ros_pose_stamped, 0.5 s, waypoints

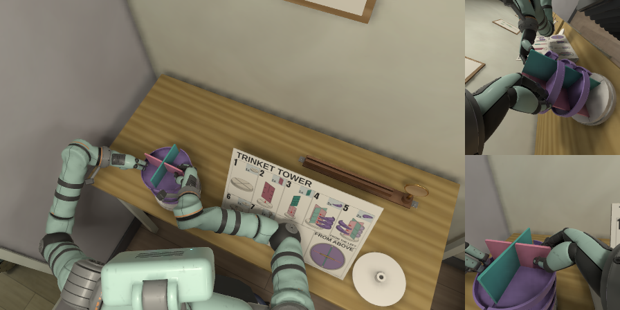R 439 174 205, 31 71 -63, 94 -33 9, 0, tips 13 34 103, 20 45 105, 4 45 105. L 445 308 172, 33 -25 -91, -9 95 -29, 0, tips 13 -35 105, 21 -45 105, 7 -45 106. Base. Camera 47 -168 1222, 43 17 -89, 24 -97 -6
right_pose: {position: {x: 0.4386, y: 0.1737, z: 0.2048}, orientation: {x: -0.725, y: -0.539, z: -0.371, w: 0.213}}
right_gripper: {position: 0.0000}
right_thumb: {thumb_x: 0.0130, thumb_y: 0.0336, thumb_z: 0.1033}
right_index: {index_x: 0.0202, index_y: 0.0447, index_z: 0.1047}
right_middle: {middle_x: 0.0044, middle_y: 0.0448, middle_z: 0.1048}
left_pose: {position: {x: 0.4449, y: 0.3079, z: 0.1724}, orientation: {x: -0.069, y: 0.975, z: -0.139, w: 0.162}}
left_gripper: {position: 0.0000}
left_thumb: {thumb_x: 0.0132, thumb_y: -0.0346, thumb_z: 0.1047}
left_index: {index_x: 0.0207, index_y: -0.0445, index_z: 0.1049}
left_middle: {middle_x: 0.0068, middle_y: -0.0451, middle_z: 0.1059}
base: {forward: 0.0000, left: 0.0000, turn_left: 0.000}

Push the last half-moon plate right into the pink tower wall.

right_pose: {position: {x: 0.4384, y: 0.1737, z: 0.2030}, orientation: {x: -0.725, y: -0.540, z: -0.370, w: 0.213}}
right_thumb: {thumb_x: 0.0146, thumb_y: 0.0595, thumb_z: 0.0894}
right_index: {index_x: 0.0160, index_y: 0.0292, index_z: 0.0967}
right_middle: {middle_x: 0.0042, middle_y: 0.0313, middle_z: 0.0969}
left_pose: {position: {x: 0.4420, y: 0.2967, z: 0.1729}, orientation: {x: -0.065, y: 0.975, z: -0.141, w: 0.159}}
left_thumb: {thumb_x: 0.0176, thumb_y: -0.0654, thumb_z: 0.0878}
left_index: {index_x: 0.0168, index_y: -0.0313, index_z: 0.0985}
left_middle: {middle_x: 0.0033, middle_y: -0.0291, middle_z: 0.0961}
